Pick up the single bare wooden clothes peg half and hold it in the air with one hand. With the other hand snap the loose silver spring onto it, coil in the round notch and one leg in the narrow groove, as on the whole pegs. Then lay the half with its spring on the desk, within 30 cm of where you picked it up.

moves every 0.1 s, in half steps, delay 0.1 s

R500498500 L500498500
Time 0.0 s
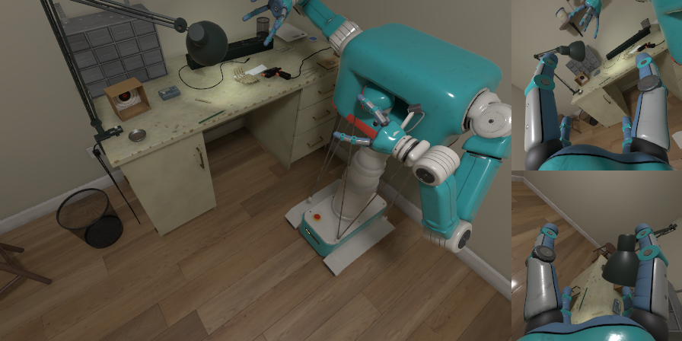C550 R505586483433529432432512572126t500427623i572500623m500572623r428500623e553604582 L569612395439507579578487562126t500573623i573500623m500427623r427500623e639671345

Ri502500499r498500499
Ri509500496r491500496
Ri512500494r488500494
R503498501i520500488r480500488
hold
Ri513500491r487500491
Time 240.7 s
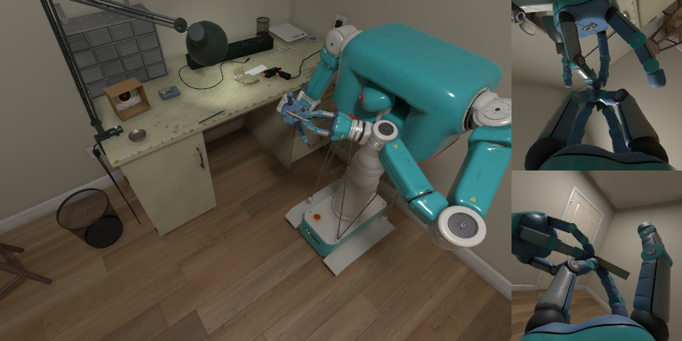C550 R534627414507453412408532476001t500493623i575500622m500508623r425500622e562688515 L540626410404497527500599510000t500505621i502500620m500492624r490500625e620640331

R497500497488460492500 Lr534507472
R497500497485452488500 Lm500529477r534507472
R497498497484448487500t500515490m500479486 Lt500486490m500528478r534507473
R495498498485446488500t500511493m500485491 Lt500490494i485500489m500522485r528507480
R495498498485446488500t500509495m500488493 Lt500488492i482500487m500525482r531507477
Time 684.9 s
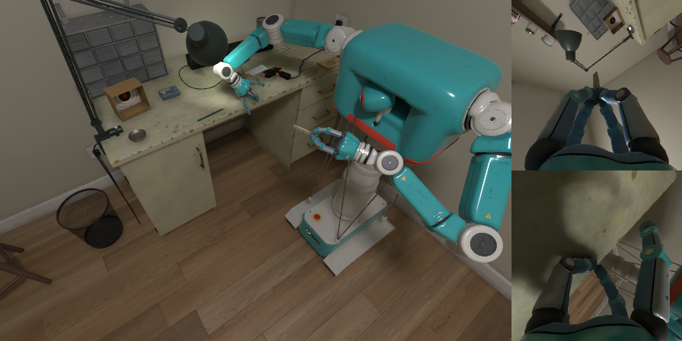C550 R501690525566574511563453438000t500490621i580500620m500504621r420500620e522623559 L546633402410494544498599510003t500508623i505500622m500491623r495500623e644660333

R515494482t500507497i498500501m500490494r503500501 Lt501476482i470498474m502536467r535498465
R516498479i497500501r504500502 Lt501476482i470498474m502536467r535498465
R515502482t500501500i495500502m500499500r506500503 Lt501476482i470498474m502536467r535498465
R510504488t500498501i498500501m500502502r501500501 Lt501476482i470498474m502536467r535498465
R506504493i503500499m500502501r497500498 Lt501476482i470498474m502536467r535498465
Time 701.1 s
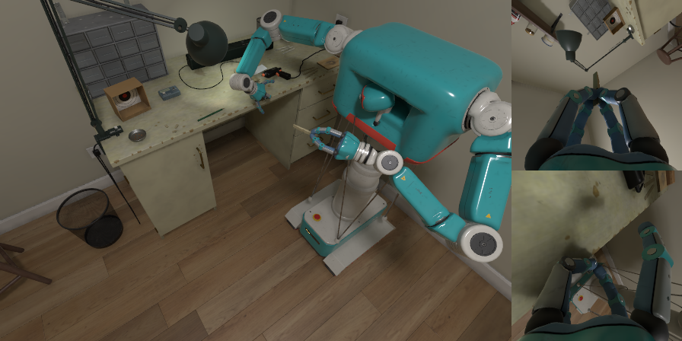C550 R515690528556568547577479439000t500491620i575500621m500502619r425500622e519619557 L546633402410494544498599510003t500508623i505500622m500491623r495500623e644660333

Li470497473m501536466r535497465
Li470497473m501536466r535497465
Li470497473m501536466r535497465
Li470497473m501536466r535497465
R502498499 Li470497473m501536466r535497465
R503502497t500503499 Li470497473m501536466r535497465
R503504497m500496498 Li470497473m501536466r535497465
R502506499 Li470497473m501536466r535497465
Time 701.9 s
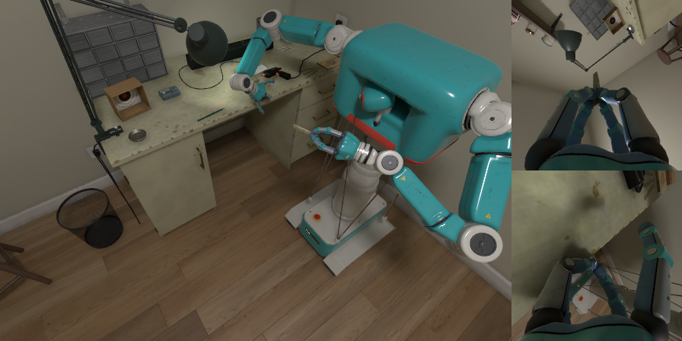C550 R515690527556568547577479439000t500491620i575500621m500502619r425500622e519620557 L546633402410494544498599510003t500508623i505500622m500491623r495500623e644660333

R503504501 Li470496473m501536466r535497465
Rt500502499m500496498 Li470496473m501536466r535497465
Li470496473m501536466r535497465
Lt500477483i470496473m501536466r535497465
Li470496473m501536466r535497465
Li470496473m501536466r535497465
R500498500 Li470496473m501536466r535497465
Li470496473m501536466r535497465
Li470496473m501536466r535497465
R499500503m500497498 Li470496473m501536466r535497465
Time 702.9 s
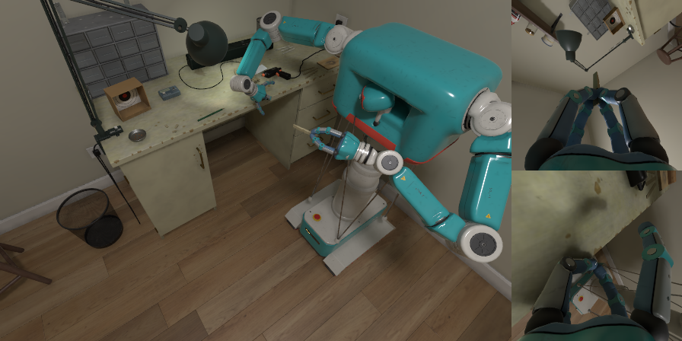C550 R515691527556568547577479439000t500492620i575500621m500502620r425500622e519620556 L546633402410494544498599510003t500508623i505500622m500491623r495500623e644660333

R496500508 Li470496473m501536466r535497465
R496500508 Li470496473m501536466r535497465
R496498508 Li470496473m501536466r535497465
R496498508 Li470496473m501536466r535497465
R496500508 Li470496473m501536466r535497465
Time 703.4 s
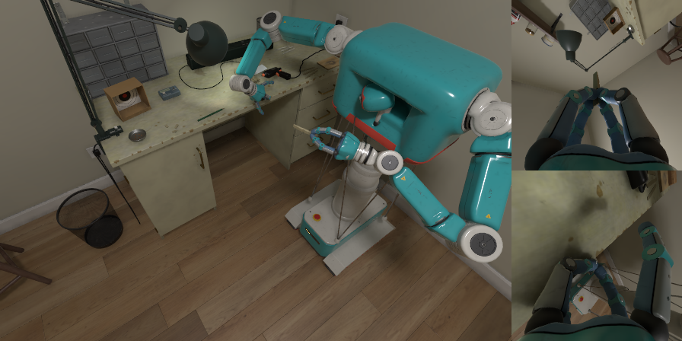C550 R514691529556568547577479439000t500493620i575500621m500503620r425500622e519620557 L546633402410494544498599510003t500508623i505500622m500491623r495500623e644660333

R496500508 Li470496473m501536466r535497465
R496500508t500499500 Li470496473m501536466r535497465
R496500508 Li470496473m501536466r535497465
Li470496473m501536466r535497465
R498500505m500497498 Li470496473m501536466r535497465
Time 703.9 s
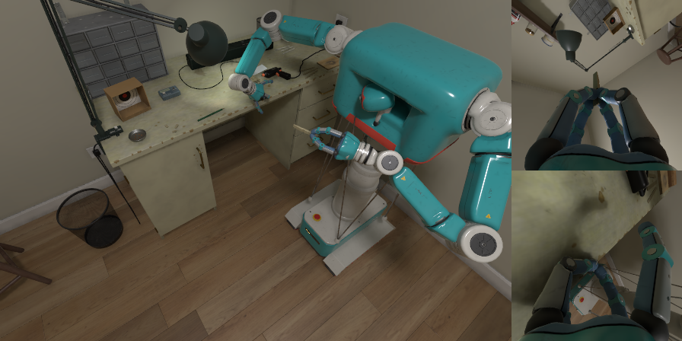C550 R513691530556568547577479439000t500493619i575500621m500503620r425500622e520620557 L546633402410494544498599510003t500508623i505500622m500491623r495500623e644660333

R496500508 Li470496473m501536466r535497465
Li470496473m501536466r535497465
Li470496473m501536466r535497465
Li470496473m501536466r535497465
Li470496473m501536466r535497465
Li470496473m501536466r535497465
Li470496473m501536466r535497465
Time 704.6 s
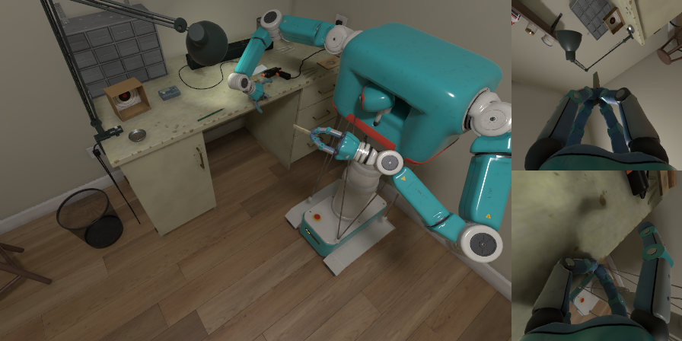C550 R513691531556568547577479439000t500493619i575500621m500503620r425500622e520619557 L546633402410494544498599510003t500508623i505500622m500491623r495500623e644660333

Li470496473m501536466r535497465
Li470496473m501536466r535497465
Li470496473m501537466r535497465
Li470496473m501537466r535497465
Li470496473m501537466r535497465
Li470496473m501536466r535497465
Rt500499500m500498498 Li470496473m501537466r535497465
Li470496473m501537466r535497465
Li470496473m501537466r535497465
Li470496473m501537466r535497465
Li470496474m501537466r535497465
Li470496474m501537466r535497465
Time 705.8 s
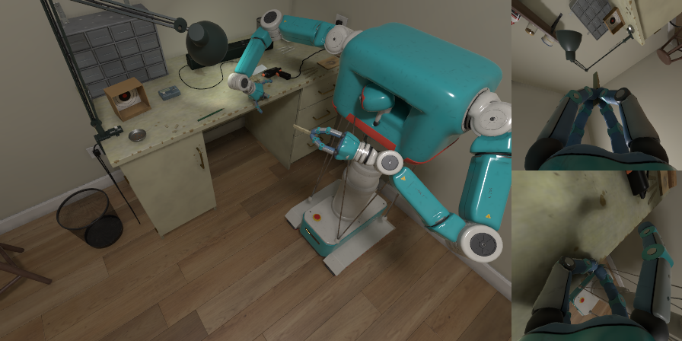C550 R513691531556568547577479439000t500492619i575500621m500503619r425500622e520619557 L546633402410494544498599510003t500508623i505500622m500491623r495500623e644660333

Li470496473m501537466r535497465
Li470496473m501537466r535497465
Li470496473m501537466r535497465
Li470496473m501537466r535497465
Li470496473m501537466r535497465
Li470496474m501537466r535497465
Li470496474m501537466r535497465
Li470496473m501537466r535497465
Rm500497499 Li470496473m501537466r535497465
Li470496473m501537466r535497465
Li470496473m501537466r535497465
Li470496473m501537466r535497465
Li470496473m501537466r535497465
Li470496473m501537466r535497465
Li470496473m501537466r535497465
Li470496473m501537466r535497465
Li470496474m501537466r535497465
Li470496474m501537466r535497465
R503494497 Li470496473m501537466r535497465
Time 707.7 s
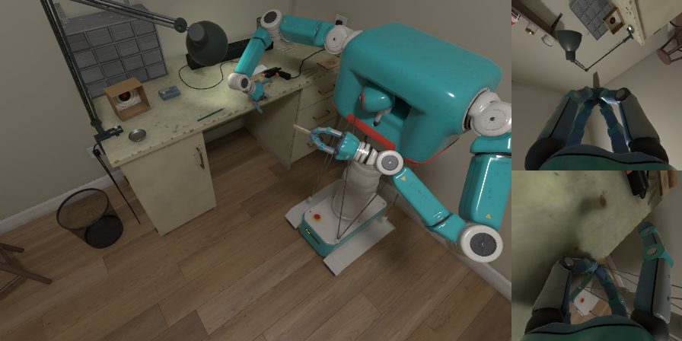C550 R513691531556568547577479439000t500492619i575500621m500503619r425500622e520619557 L546633402410494544498599510003t500508623i505500622m500491623r495500623e644660333

R510482488 Li470496473m501537466r535497465
R512476485499502503500t500501500 Li470496473m501537466r535497465
R505480490493506509500 Li470496473m501537466r535497465
R498488494487512516500 Li470496473m501537466r535497465
R497492497484516521500 Li470496473m501537466r535497465
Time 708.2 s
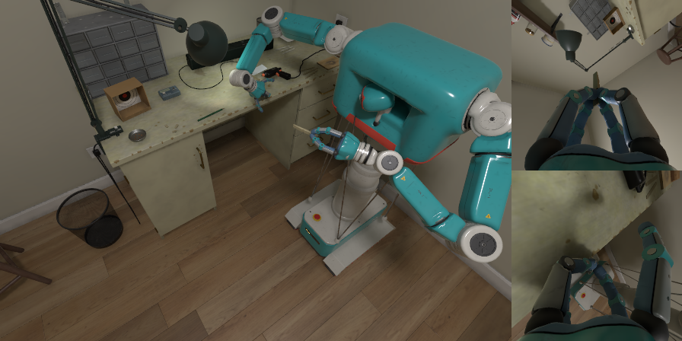C550 R514688528554573541575481437000t500491620i575500621m500502619r425500622e521614560 L546633402410494544498599510003t500508623i505500622m500491623r495500623e644660333

R496494495483518523500 Li470496473m501537466r535497465
R494496496481518524500t500502500m500497499 Li470496473m501537466r535497465
R493496494479518525500 Li470496473m501537466r535497465
R495494493480520527500 Li470496473m501537466r535497465
R496494495478520527500t500502499m500497498 Li470496474m501537466r535497465
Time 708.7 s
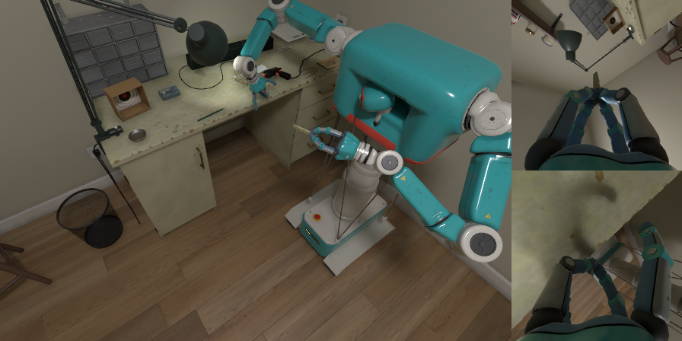C550 R512687526540590519567486427000t500491620i575500621m500502620r425500622e528600565 L546633402410494544498599510003t500508623i505500622m500491623r495500623e644660333

R494496496478518527500 Li470496474m501537466r535497465
R494498496479518525500 Li470496473r535497465
R496498495479520525500 Li470496473r535497465
R495496493480520527500 Li470496473r535497465
R495496493480518527500 Li470496473r535497465
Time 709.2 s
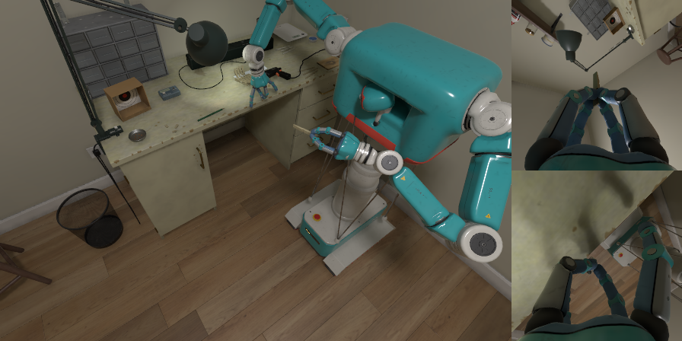C550 R510687524517598495556486418000t500492620i575500621m500502620r425500622e536583565 L546633402410494544498599510003t500508623i505500622m500491623r495500623e644660333

R495498493478518527500 Li470496473r535497465
R496498495478520527500t500502499 Li470496473r535497465
R494496496479518525500m500496498 Li470496473r535497465
R493498494481518524500 Li470496473r535497465
R496500495485514518500 Li470496473r535497465
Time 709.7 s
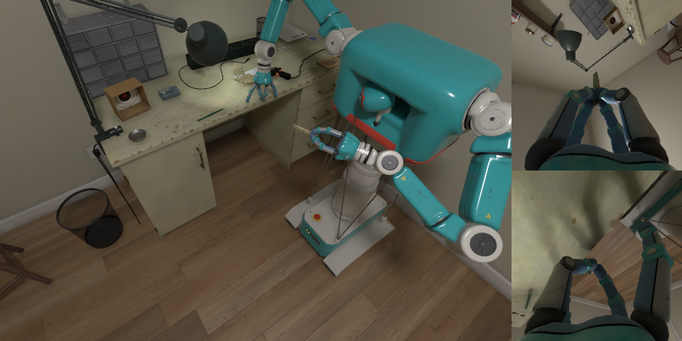C550 R507687522490597476545483412000t500492620i575500621m500502620r425500622e540574563 L546633402410494544498599510003t500508623i505500622m500491623r495500623e644660333

R500502496 Li470496474r535497465
R500504500 Li470496474r535497465
Li470496473r535497465
Li470496473r535497465
Li470496473r535497465
Li470496474r535497465
R500500500 Li470496474r535497465
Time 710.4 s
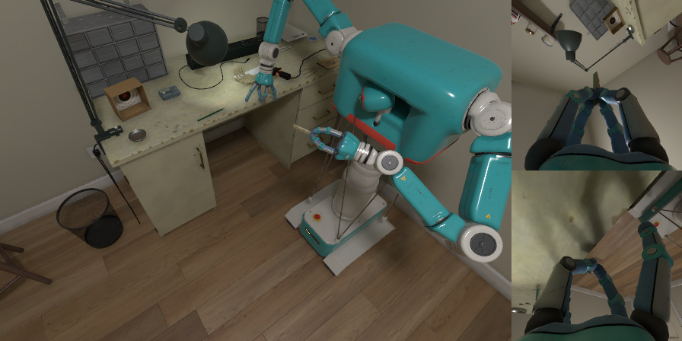C550 R507688522486595473543482412000t500491620i575500621m500502620r425500622e540574562 L546633402410494544498599510003t500508623i505500622m500491623r495500623e644660333

R501506497 Li470496473r535497465
R503512497m500497498 Li470496473r535497465
R502514499 Li470496473r535497465
R500510500 Li470496474r535497465
R500504500 Li470496474r535497465
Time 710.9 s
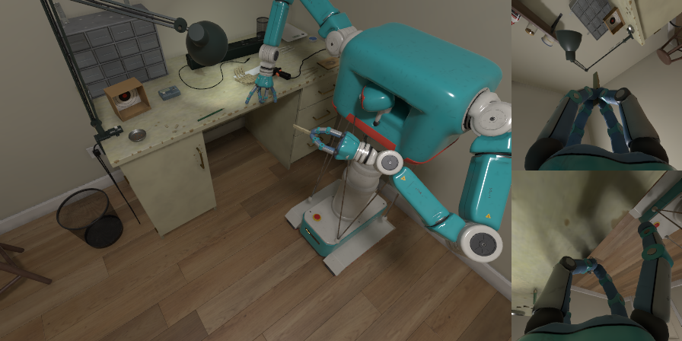C550 R507691521486595473543481412000t500491620i575500621m500502620r425500622e538577563 L546633402410494544498599510003t500508623i505500622m500491623r495500623e644660333

Li470496474r535497465
R501498502 Li470496473r535497465
Li470496473r535497465
Li470496474r535497465
Li470496474r535497465
Li470496474r535497465
Li470496473r535497465
Li470496473r535497465
R499498503 Li470496474r535497465
R498498505 Li470496474r535497465
R498498505 Li470496474r535497465
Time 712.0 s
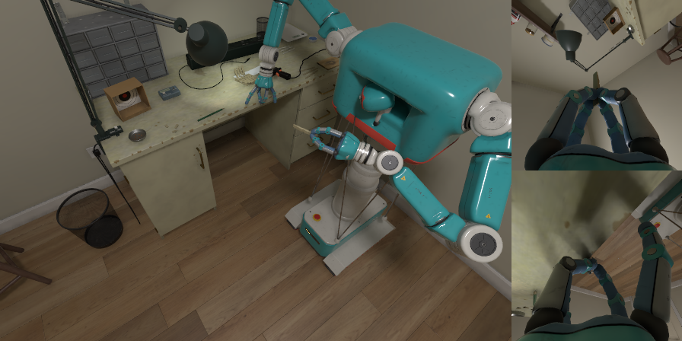C550 R507692522486595473543481412000t500492620i575500621m500502620r425500622e538577563 L546633402410494544498599510003t500508623i505500622m500491623r495500623e644660333

R496498508 Li470496473r535497465
R496496508 Li470496473r535497465
R496496508 Li470496474r535497465
R496498508 Li470496474r535497465
R496498508t500499500 Li470496474r535497465
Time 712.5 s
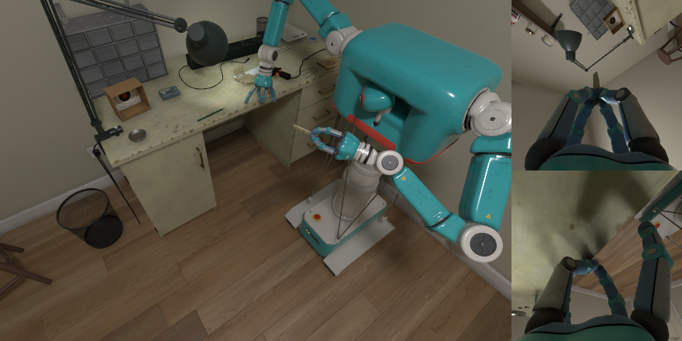C550 R506691522486595473543481412000t500494619i575500621m500503620r425500622e538577563 L546633402410494544498599510003t500508623i505500622m500491623r495500623e644660333

R496498508 Li470496473r535497465
R498498505 Li470496473r535497465
R498498505 Li470496473r535497465
R498498505 Li470496474r535497465
R498500505 Li470496474r535497465
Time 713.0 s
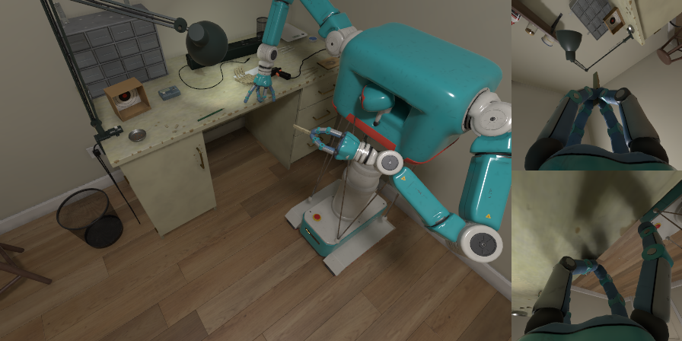C550 R506691524486595473543482412000t500493619i575500621m500503620r425500622e538577563 L546633402410494544498599510003t500508623i505500622m500491623r495500623e644660333

R497500503m500497498 Li470496473r535497465
R497500503 Li470496473r535497465
Li470496473r535497465
R499500503 Li470496473m500537465r535497465
Li470496473r535497465
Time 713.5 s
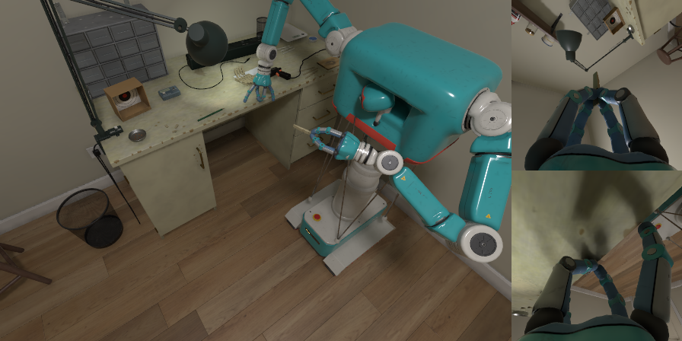C550 R505691525486595473543482412000t500493619i575500621m500503620r425500622e539577564 L546633402410494544498599510003t500508623i505500622m500491623r495500623e644660333

Li470496473r535497465
Rt500499500 Li470496474r535497465
Li470496474r535497465
Li470496473r535497465
R501498502 Li470496473r535497465
Li470496473r535497465
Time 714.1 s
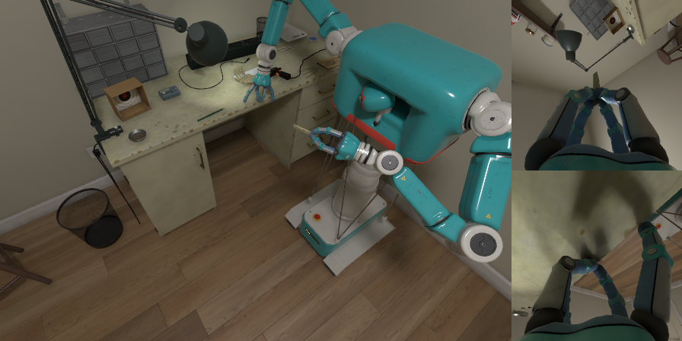C550 R505691525486595473543482412000t500492619i575500621m500503620r425500622e539577564 L546633402410494544498599510003t500508623i505500622m500491623r495500623e644660333

Li470496474r535497465
Li470496474r535497465
Li470496473r535497465
Li470496473r535497465
Li470496473r535497465
Li470496473r535497465
Li470496473r535497465
Li470496473r535497465
Li470496473r535497465
Li470496473r535497465
Li470496473r535497465
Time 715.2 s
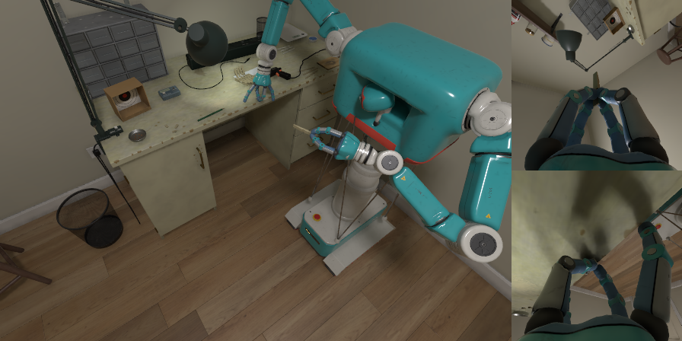C550 R505691525486595473543482412000t500492619i575500621m500502620r425500622e539577564 L546633402410494544498599510003t500508623i505500622m500491623r495500623e644660333

Rm500497498 Li470496473r535497465
Rt500501500 Li470496473r535497465
Li470496473r535497465
Li470496473r535497465
Li470496473r535497465
Rt500501500 Li470496473r535497465
Li470496473r535497465
Li470496473r535497465
Li470496473r535497465
Li470496473r535497465
Li470496473r535497465
Li470496473r535497465
Li470496473r535497465
Li470496473r535497465
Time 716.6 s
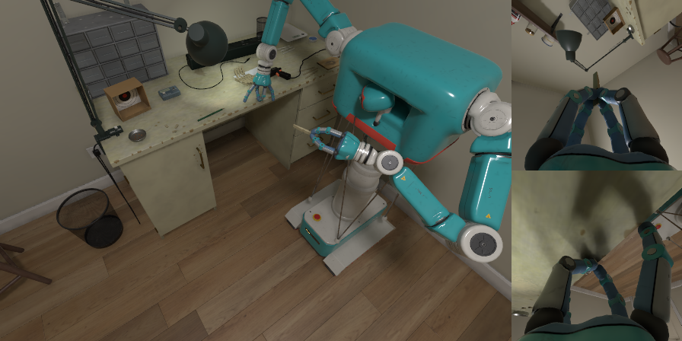C550 R505691525486595473543482412000t500492619i575500621m500503620r425500622e539577564 L546633402410494544498599510003t500508623i505500622m500491623r495500623e644660333

Li470496473r535497465
Li470496473r535497465
Li470496473r535497465
Li470496473r535497465
Li470496473r535497465
Li470496473r535497465
Li470496473r535497465
Li470496473r535497465
Li470496473r535497465
Li470496473r535496465
Li470496473r535496465
Li470496473r535496465
Li470496473r535496465
Li470496473r535496465
Li470496473r535496465
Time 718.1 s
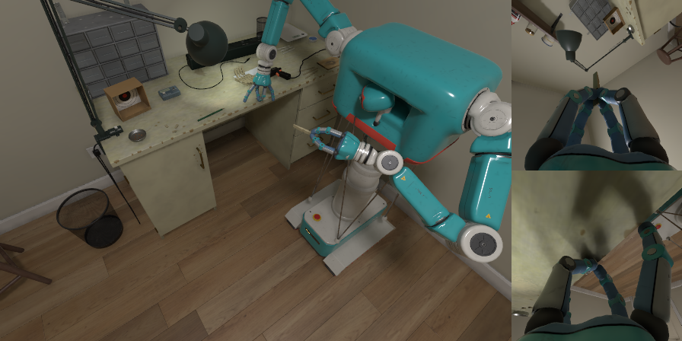C550 R505691525486595473543482412000t500492619i575500621m500503620r425500622e539577564 L546633402410494544498599510003t500508623i505500622m500491623r495500623e644660333

Li470496473r535496465
Li470496473r535496465
Li470496473r535496465
Li470496473r535496465
Li470496473r535496465
Li470496473r535496465
Li470496473r535496465
Li470496473r535496465
R502498499 Li470496473r535496465
R503490497 Li470496473r535496465
R505484496499500503500 Li470496473r535496465
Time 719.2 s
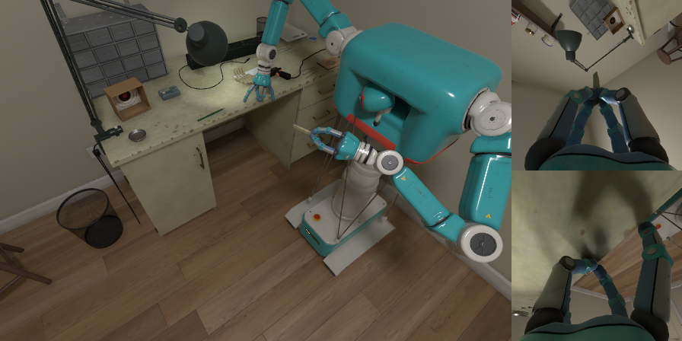C550 R505691525486595473543482412000t500492619i575500621m500502620r425500622e539576563 L546633402410494544498599510003t500508623i505500622m500491623r495500623e644660333

R501488497496504508500 Li470496473r535496465
R501494502493506509500 Li470496473r535496465
R501496504491506510500e514504514 Li470496473r535496465
R501498502492504512500 Li470496473r535496465
R502498499492504512500 Li470496473r535496465
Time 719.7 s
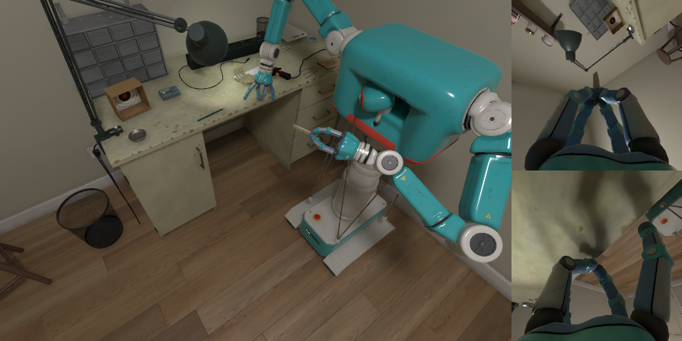C550 R505689524478593469541480411000t500492620i575500621m500502619r425500622e542575565 L546633402410494544498599510003t500508623i505500622m500491623r495500623e644660333

R501500502492506512500 Li470496473r535496465
R500498500492506512500m500496498 Li470496473r535496465
R501498502492506512500 Li470496473r535496465
R501500502492506512500 Li470496473r535496465
R501500502492506512500e532526524 Li470496473r535496465
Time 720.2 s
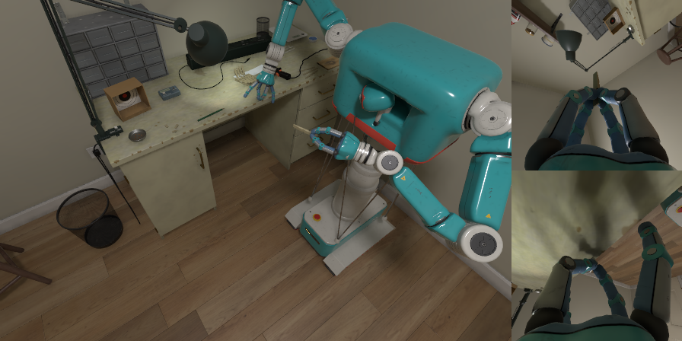C550 R505689524468588464539478411000t500492620i575500621m500502620r425500622e549581572 L546633402410494544498599510003t500508623i505500622m500491623r495500623e644660333

R501498502490506512500 Li470496473r535496465
R503498501488506515500 Li470496473r535496465
R502502499488506515500e546540526 Li470496473r535496465
R502506499e512520508 Li470496473r535496465
R502508499e486500497 Li470496473r535496465
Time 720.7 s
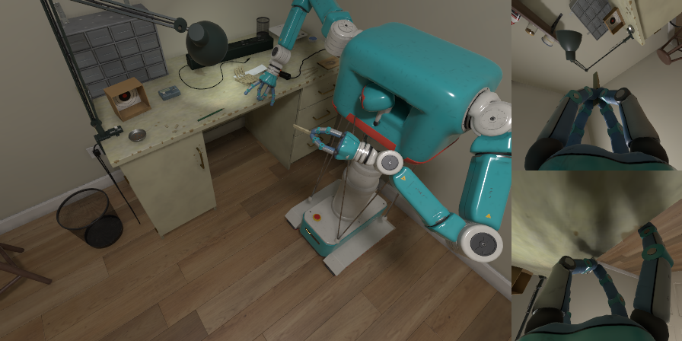C550 R505690525454578458537474411000t500491620i575500621m500502620r425500622e561591579 L546633402410494544498599510003t500508623i505500622m500491623r495500623e644660333

R500508500500500500500e478496493 Li470496473r535496465
R500504500e480498492 Li470496473r535496465
R501504502t500501500e485496495 Li470496473r535496465
R502504499e488498496 Li470496473r535496465
R502504499e490500497 Li470496473r535496465
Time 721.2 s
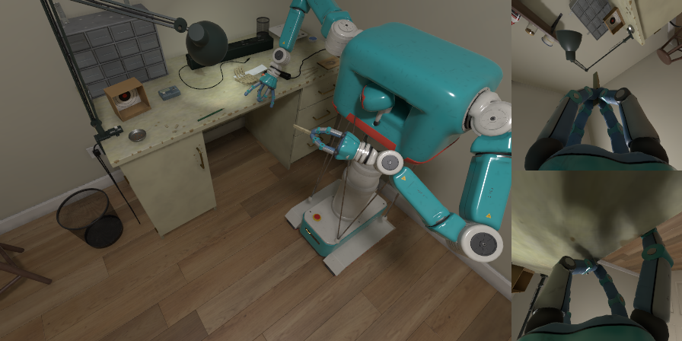C550 R505691525454578458537474411000t500493619i575500621m500503620r425500622e557589578 L546633402410494544498599510003t500508623i505500622m500491623r495500623e644660333

R502506499m500496498e490502497 Li470496473r535496465
Re494500500 Li470496473r535496465
Rt500499501m500496498 Li470496473r535496465
Li470496473r535496465
Li470496473r535496465
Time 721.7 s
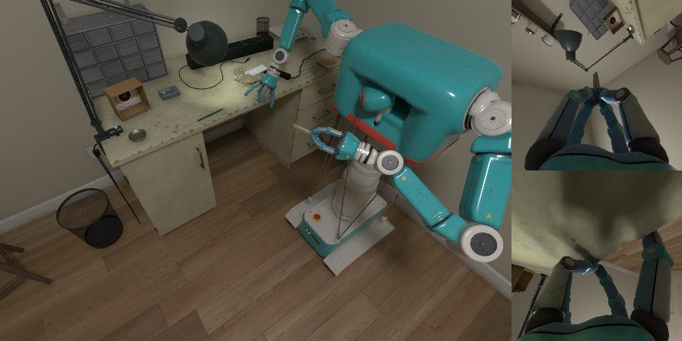C550 R505691525454578458537474411000t500494618i575500621m500503620r425500622e556589578 L546633402410494544498599510003t500508623i505500622m500491623r495500623e644660333

Rt500498501 Li470496473r535496465
Rm500497497 Li470496473r535496465
Li470496473r535496465
Rm500497498 Li470496473r535496465
Li470496473r535496465
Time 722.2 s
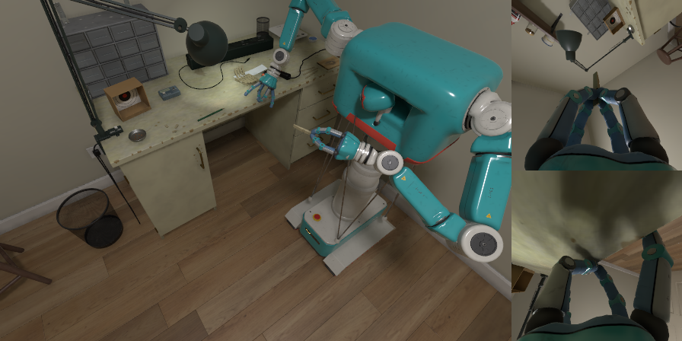C550 R505691525454578458537474411000t500493618i575500621m500503619r425500622e556589578 L546633402410494544498599510003t500508623i505500622m500491623r495500623e644660333

Li470496473r535496465
Li470496473r535496465
Li470496473r535496465
Li470496473r535496465
Rt500498502e488494496 Li470496473r535496465
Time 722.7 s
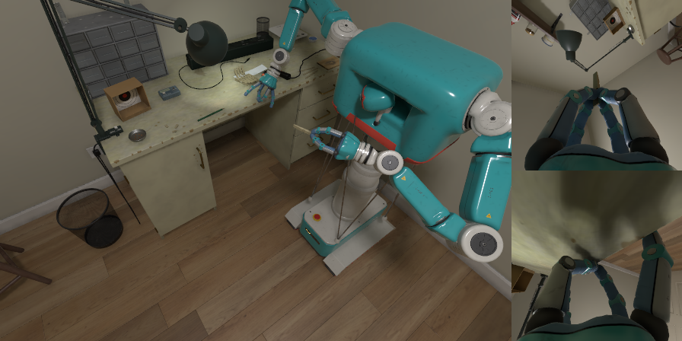C550 R505691525454578458537474411000t500493618i575500621m500503620r425500622e556589578 L546633402410494544498599510003t500508623i505500622m500491623r495500623e644660333

Re479492491 Li470496473r535496465
Re477492489 Li470496473r535496465
Rm500497498e477492489 Li470496473r535496465
Re477492489 Li470496473r535496465
Re476492487 Li470496473r535496465
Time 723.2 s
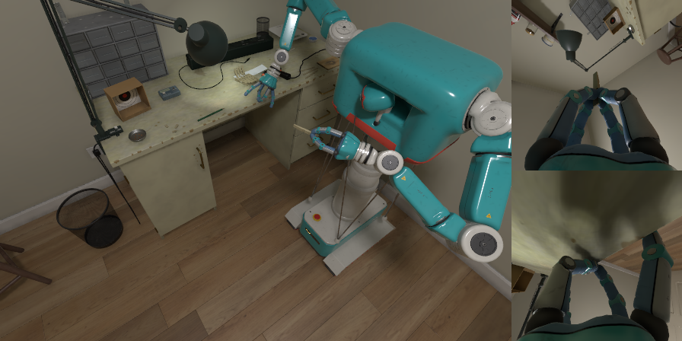C550 R505691525454578458537474411000t500493618i575500621m500503620r425500622e552586575 L546633402410494544498599510003t500508623i505500622m500491623r495500623e644660333

Re474490486 Li470496473r535496465
Re474490486 Li470496473r535496465
Re476494487 Li470496473r535496465
Rt500497501e479496489 Li470496473r535496465
Re481496490 Li470496473r535496465
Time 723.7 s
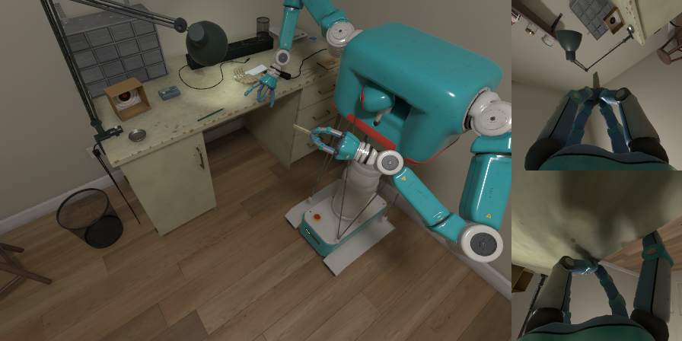C550 R505691525454578458537474411000t500493618i575500621m500503620r425500622e547584572 L546633402410494544498599510003t500508623i505500622m500491623r495500623e644660333

Re481496490 Li470496473r535496465
R503502501m500498499e481496488 Li470496473r535496465
Rt500498502e483496489 Li470496473r535496465
Li470496473r535496465
Re486498490 Li470496473r535496465
